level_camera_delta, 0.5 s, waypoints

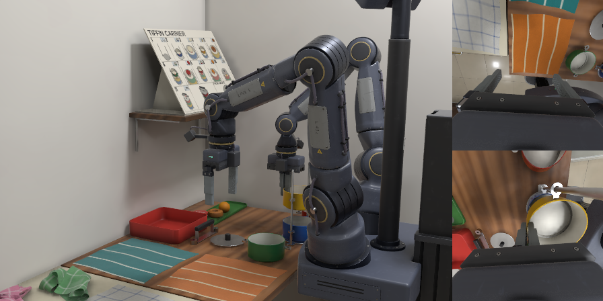R 194 475 1817, 0 100 0, 87 0 -49, 3. L -10 378 1417, 0 100 0, 47 0 88, 110. Base. Camera 625, 0 18 98, 100 -1 0

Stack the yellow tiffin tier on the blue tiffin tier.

R500535500499500501497 B500500500
